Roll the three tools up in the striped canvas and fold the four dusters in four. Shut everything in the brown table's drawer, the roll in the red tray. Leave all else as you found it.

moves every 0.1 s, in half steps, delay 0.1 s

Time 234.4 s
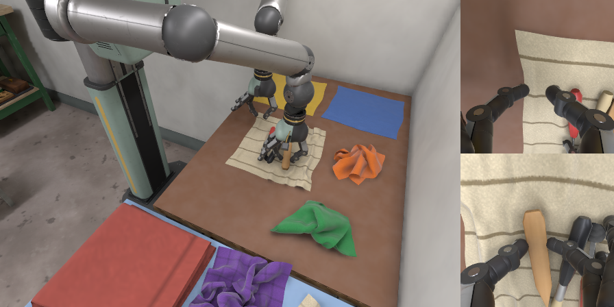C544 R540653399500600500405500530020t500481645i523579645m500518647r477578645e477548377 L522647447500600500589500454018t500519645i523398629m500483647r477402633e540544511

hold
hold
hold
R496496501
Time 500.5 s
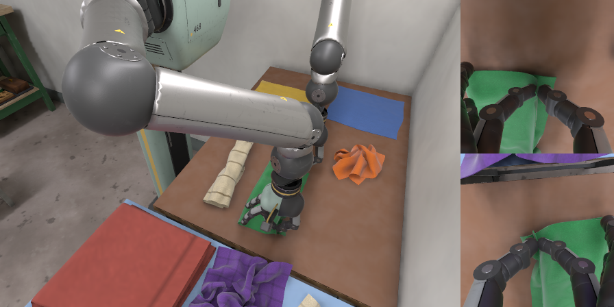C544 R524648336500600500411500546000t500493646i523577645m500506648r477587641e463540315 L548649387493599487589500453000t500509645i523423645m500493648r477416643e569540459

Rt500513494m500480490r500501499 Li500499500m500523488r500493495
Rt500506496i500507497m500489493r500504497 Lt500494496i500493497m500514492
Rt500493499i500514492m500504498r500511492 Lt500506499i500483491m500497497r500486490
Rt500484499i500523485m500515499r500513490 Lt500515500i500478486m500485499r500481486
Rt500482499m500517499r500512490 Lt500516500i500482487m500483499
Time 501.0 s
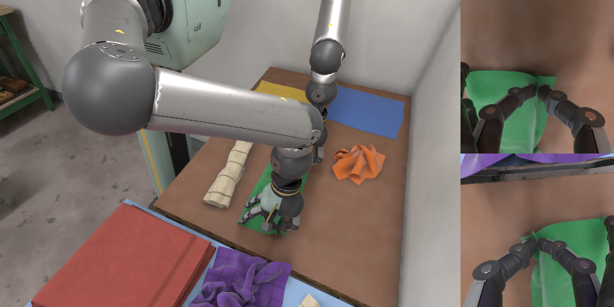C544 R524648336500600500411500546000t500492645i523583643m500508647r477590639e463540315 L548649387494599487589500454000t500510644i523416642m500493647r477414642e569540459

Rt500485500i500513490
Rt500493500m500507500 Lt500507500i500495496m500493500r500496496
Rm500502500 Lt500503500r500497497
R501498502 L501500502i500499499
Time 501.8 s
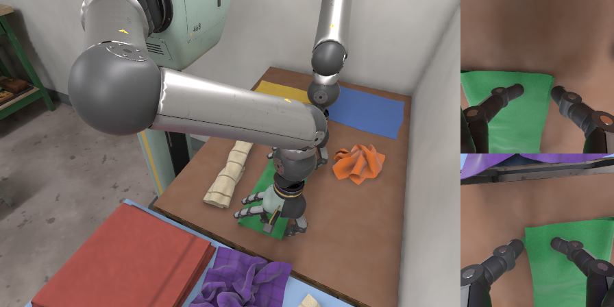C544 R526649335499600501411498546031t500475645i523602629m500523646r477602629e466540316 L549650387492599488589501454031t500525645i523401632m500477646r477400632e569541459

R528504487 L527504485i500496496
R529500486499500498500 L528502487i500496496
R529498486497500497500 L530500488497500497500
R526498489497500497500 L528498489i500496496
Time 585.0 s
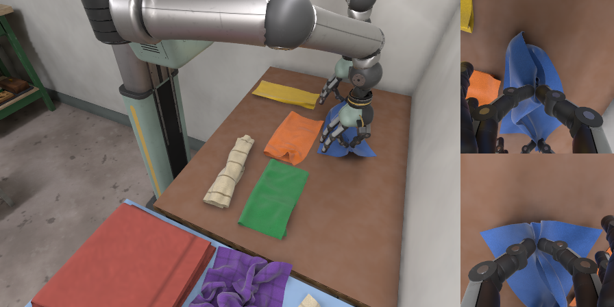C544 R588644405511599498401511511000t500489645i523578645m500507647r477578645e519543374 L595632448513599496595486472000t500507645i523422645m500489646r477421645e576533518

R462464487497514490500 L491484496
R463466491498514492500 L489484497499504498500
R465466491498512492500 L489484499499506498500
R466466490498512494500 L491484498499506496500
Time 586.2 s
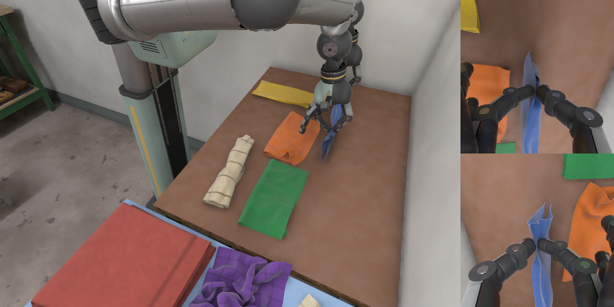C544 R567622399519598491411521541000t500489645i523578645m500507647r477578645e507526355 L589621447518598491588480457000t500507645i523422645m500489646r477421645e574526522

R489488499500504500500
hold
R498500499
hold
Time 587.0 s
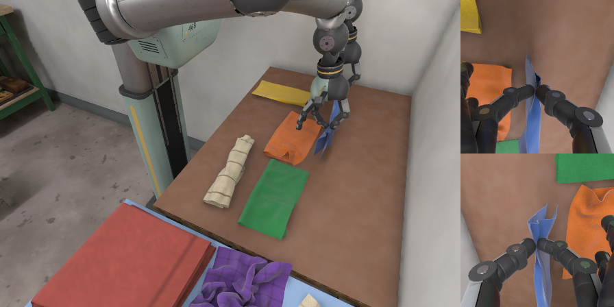C544 R565619398519598490413521545000t500490645i523578645m500507647r477578645e506522355 L588620447518598491587480454000t500507645i523422645m500489646r477421645e573526523

hold
hold
hold
hold
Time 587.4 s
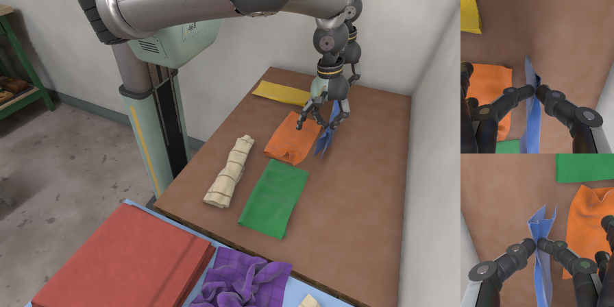C544 R565619398519598490413521545000t500490645i523578645m500507647r477578645e506522355 L588620447518598491587480454000t500507645i523422645m500489646r477421645e573526523

hold
hold
hold
hold
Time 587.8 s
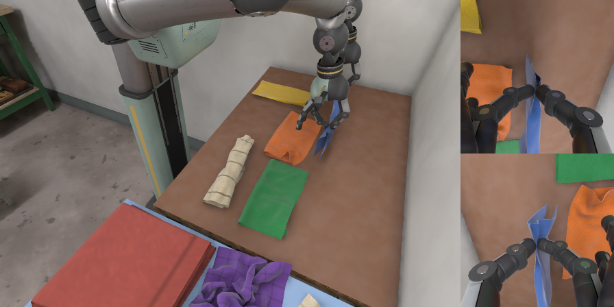C544 R565619398519598490413521545000t500490645i523578645m500507647r477578645e506522355 L588620447518598491587480454000t500507645i523422645m500489646r477421645e573526523

R499508498 L501508498
R505518495 L505518495
R512528491 L512528491
R520532489 L517532487499500498500
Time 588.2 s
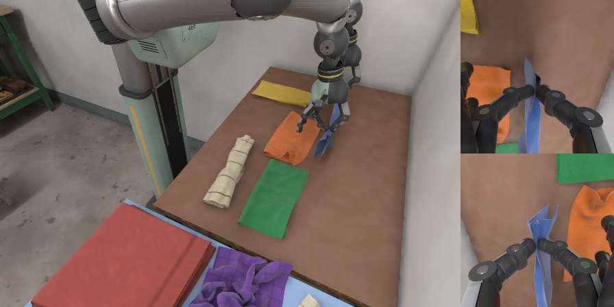C544 R566622398519598490413521545000t500490645i523578645m500507647r477578645e507523355 L590623446518598491587480454000t500507645i523422645m500489646r477421645e574527522

R523534486499500498500 L523534486
R525532483 L527532485499500498500
R527530483 L527530485
R528530482499500498500 L527530485
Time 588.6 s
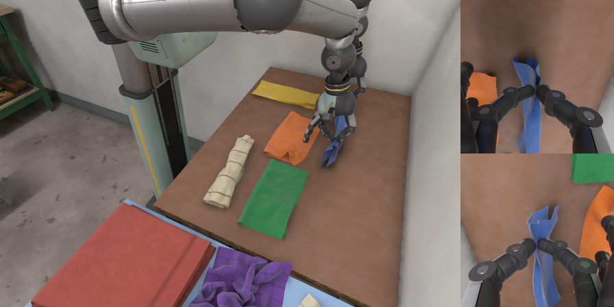C544 R572630395519598490413522545000t500490645i523578645m500507647r477578645e509528356 L596631443519598491586479454000t500507645i523422645m500489646r477421645e575531518

R527532485500500500500 L527530485
R525532485501500502500 L527532485501500502500
R525532483503500503500 L527530485501500504500
R527532483503500503500 L525532485503500503500
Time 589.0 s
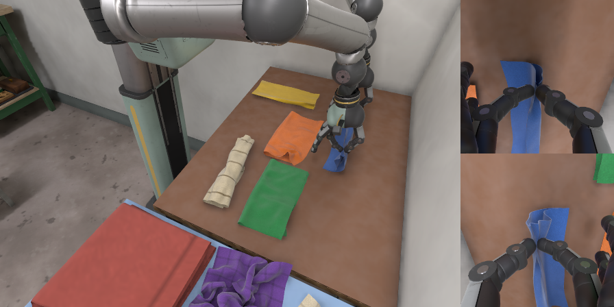C544 R578637392518598491413520545000t500490645i523578645m500507647r477578645e511534358 L602638440518598491587480454000t500507645i523422645m500489646r477421645e577535513

R527530483 L527530483503500503500
R527532485503500503500 L527532483501500504500e502518458
R527528485504500507500 L527528485502500506500
R527526485504500507500 L527524485504500507500
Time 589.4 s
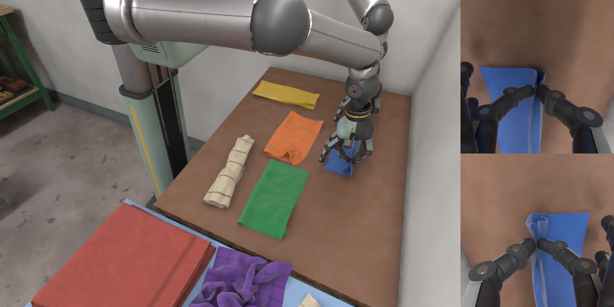C544 R585645388514599493412516545000t500490645i523578645m500507647r477578645e514540362 L608645436514599493587484454000t500507645i523422645m500489646r477421645e577540505

R527524483504500509500 L527522485507500511500
R525518483507502513500 L525520485507500511500
R518512489507502511500 L519512487506500509500
R513506493503500505500 L513506493504500507500
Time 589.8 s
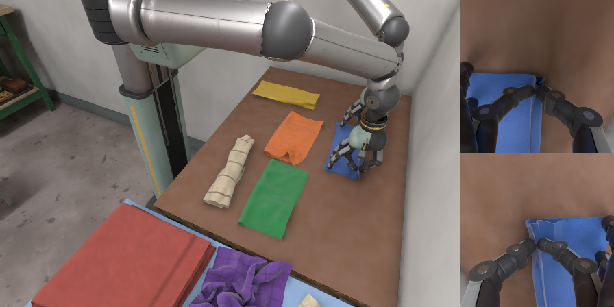C544 R591650385506600497412506546000t500490645i523578645m500507647r477578645e519547372 L615651433506600497588493454000t500507645i523422645m500489646r477421645e577544494

L503502497
R498498501500500500500
hold
hold
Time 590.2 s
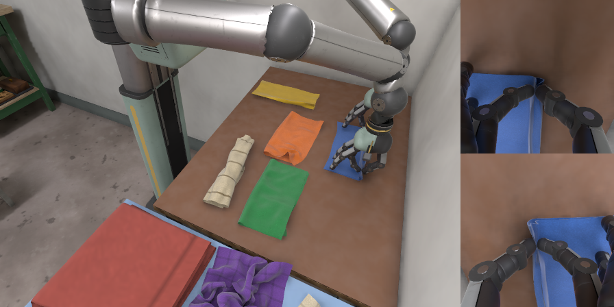C544 R593650384504600498411504546000t500490645i523578645m500507647r477578645e520550377 L616652432503600498588496453000t500507645i523422645m500489646r477421645e576546489

R496498499
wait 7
Rt500516492i500501500m500477487r500501500 Lt500489495i500499499m500518492r500499499
Rt500507496i500509496m500488493r500510495 Lt500497497i500491495m500509495r500491495
Rt500495499i500518490m500504498r500514492 Lt500509500i500484491m500497499r500486492
Rt500489500i500518488m500512500r500518489 Lt500514500i500478486m500491500r500483490
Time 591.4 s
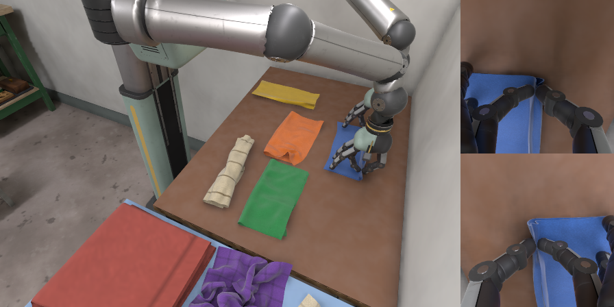C544 R593650384504600498411504546000t500490645i523580644m500507647r477580644e520550377 L616652432503600498588496453000t500507645i523421644m500489646r477419644e576546489

Rt500487500i500516488m500514500r500516489 Lt500515501i500482487m500489501r500487491
Rt500490501i500511492r500512491 Lt500510501i500490492r500490492
Rt500495500i500506496m500505500 Li500496496m500496501r500493494
Rt500499500i500503498 Lt500501500i500497497m500499500
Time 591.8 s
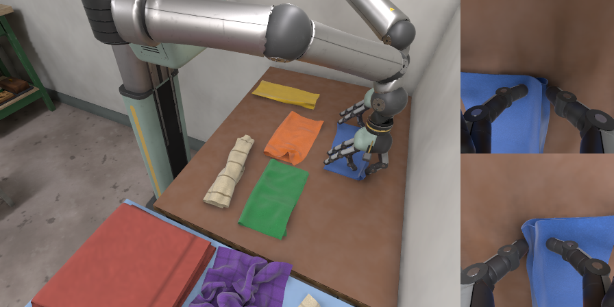C544 R593650384504600498411504546022t500479645i523600631m500519646r477599632e520550377 L616652432503600498588496453022t500520645i523400631m500481646r477402633e576546489

hold
hold
R498498499 L499498498
R501500496503500497500 L503498497i500496496
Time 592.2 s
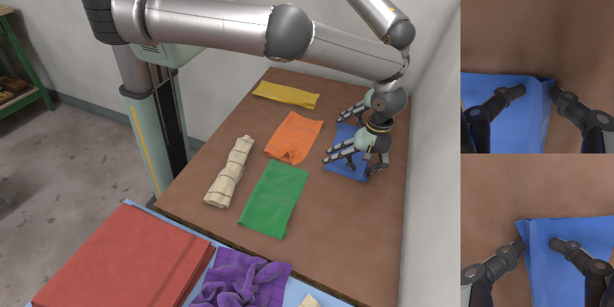C544 R593650384504600498411504546025t500478645i523603629m500521646r477602630e520550377 L616652432503600498588496453024t500522645i523400632m500480646r477398630e576546489

R506500492505500495500 L509498494499500498500
R513502486506500490500 L516500490498500494500
R521502484505498488500 L521500486496500493500
R525500483505498488500 L527500485496500493500
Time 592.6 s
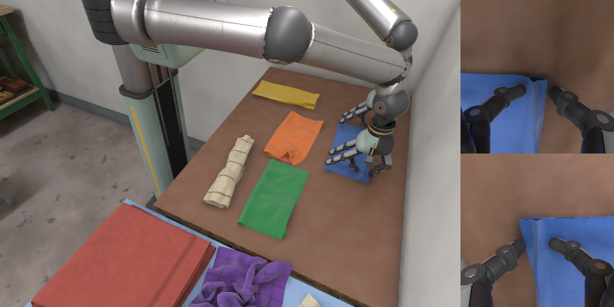C544 R595651383508600501411506546025t500478645i523603629m500521646r477602630e519550375 L619652431505600498588494453024t500522645i523400631m500480646r477398630e576546488

R523498486505500488500 L525498485496500493500
R515496488503500487500 L516496490497500490500
R504494493499500488500 L503494495499500488500
R494490500497500488500 L494490500500498485500
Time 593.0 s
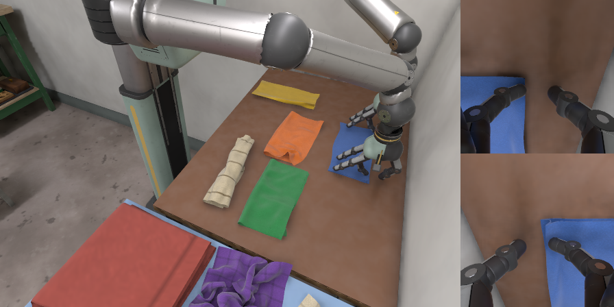C544 R601651380516599504412513546025t500478645i523603629m500521646r477602630e518551372 L625652428511599495588488454024t500522645i523400631m500480646r477398630e575547485

R487488505496500486500 L489488505500498485500
R485488506496500486500 L487486507500498485500
R485488506495498489500 L485486506500500485500
R485488506496498493500 L485488506501504489500
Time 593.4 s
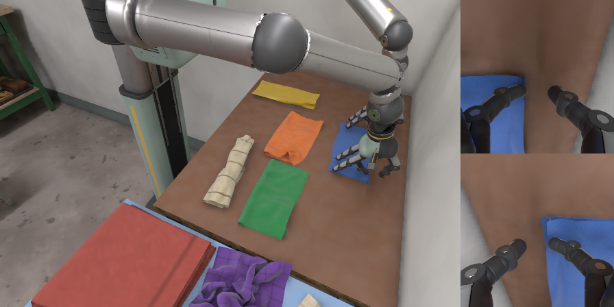C544 R600649380526597502414522545025t500478645i523603629m500521646r477602630e514548362 L623650429521598496587479455024t500522645i523400631m500480646r477398630e576545490

R485488506499500496500 L485490506502506493500
R485490506499500498500 L487492505501510496500
R483492505498500499500 L485492504501514498500
R483492505 L485492504501514498500
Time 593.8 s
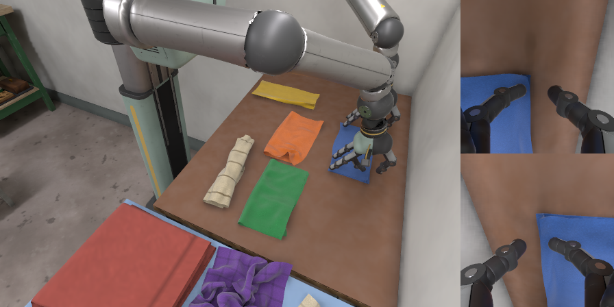C544 R597647381530596500414526544025t500478645i523603629m500521646r477602630e512546358 L621648430527596495583474450024t500522645i523400631m500480646r477398630e577542494

R480490503498502501500 L485492504501514498500
R479490499 L482492503502514499500
R480492501498500501500 L481490499502514499500
R477492500 L481490499501512498500
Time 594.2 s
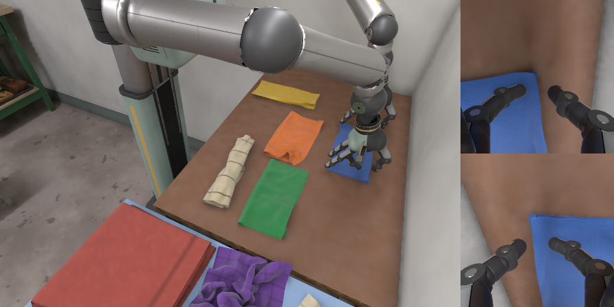C544 R593645382530595498415527545025t500478645i523603629m500521646r477602630e510544355 L618647430528596493577474441024t500522645i523400631m500480646r477398630e577540497

R477492500e494488491 L482492501501514498500
R475492498498502501500 L479494499502514499500
R475492498 L479494499502514499500
R473492499498500501500 L479494499501514498500
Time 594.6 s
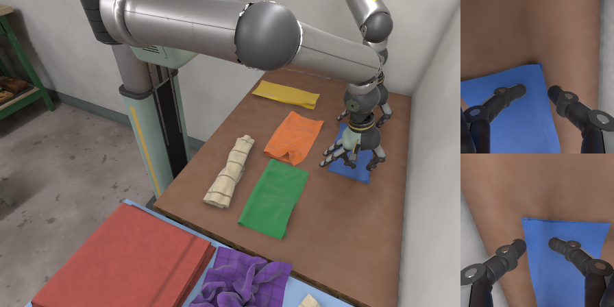C544 R589644382530595497415528544025t500478645i523603629m500521646r477602630e509541353 L614645430528596492570474433024t500522645i523400631m500480646r477398630e577538498

R472492497 L479492497501514498500
R472494497 L476492496503512497500
R470494497498500499500 L474494496503512497500
R470494495 L474496496502514499500e498490494
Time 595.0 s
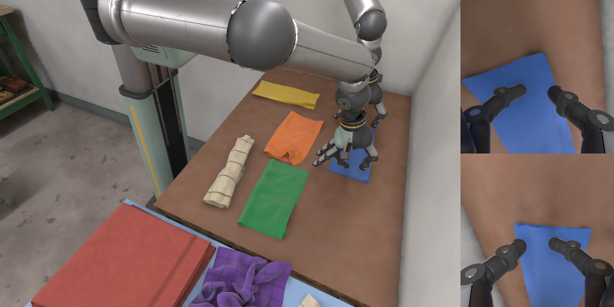C544 R583643381529595496415528544025t500478645i523603629m500521646r477602630e506540349 L610644429529595490562473426024t500522645i523400631m500480646r477398630e577537499

R468494496498500501500 L476494496502514499500
R466494494 L474494494501514498500
R466494494498502501500 L472496495501514498500
R466494494 L472496495502514499500
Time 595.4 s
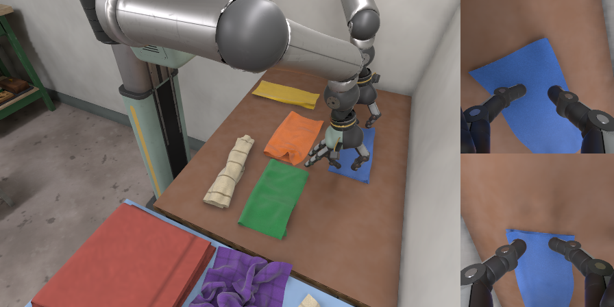C544 R577642380530595494415529544025t500478645i523603629m500521646r477602630e503538345 L604643428529595489553474420024t500522645i523400631m500480646r477398630e576534499

R468496496 L474498496502512499500
R474496496498500501500 L481498497501510498500
R481498499 L487498497
L494498500500502500500
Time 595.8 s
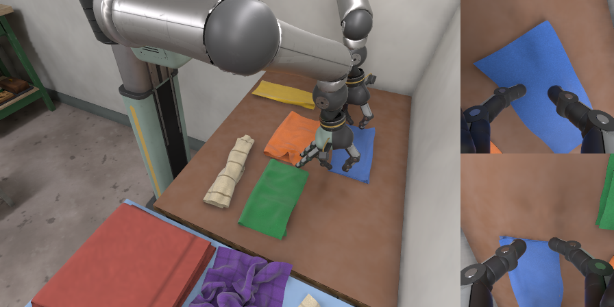C544 R570641379530595493415530544025t500478645i523603629m500521646r477602630e499537342 L599643427529595487545474415024t500522645i523400631m500480646r477398630e576533499

L496498501
R498498501
hold
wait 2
R500498500
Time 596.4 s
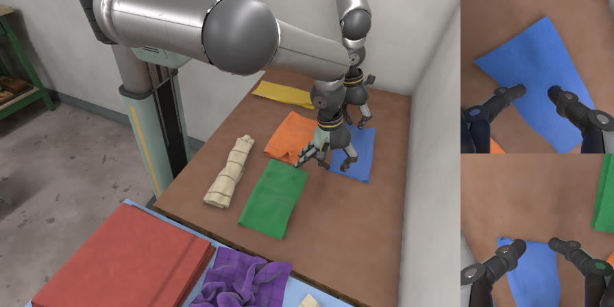C544 R569641379530595493415530544025t500478645i523603629m500521646r477602630e499537341 L598643427529595487545475414024t500522645i523400631m500480646r477398630e576533499

hold
R499498502
hold
hold
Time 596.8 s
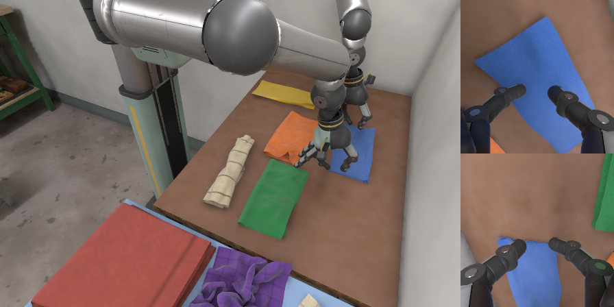C544 R569641379529595493415530544025t500478645i523603629m500521646r477602630e499537341 L598643427529595487545475414024t500522645i523400631m500480646r477398630e576533499

Li500498498
Lt500506502i500501500m500495502r500502502
Lt500520505i500506505m500480505r500510508
Lt500539504i500516511m500460504r500520514
Lt500546499i500521511m500456499r500521513
Lt500537496i500518509r500519510
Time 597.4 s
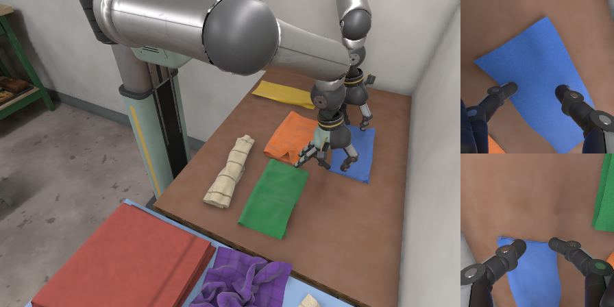C544 R569641379529595493415530544025t500478645i523603629m500521646r477602630e499537341 L598643427529595487545474414057t500536649i523407638m500462651r477406636e576533499

Lm500480495r500512506
Lt500513496r500507503
Li500501500
hold
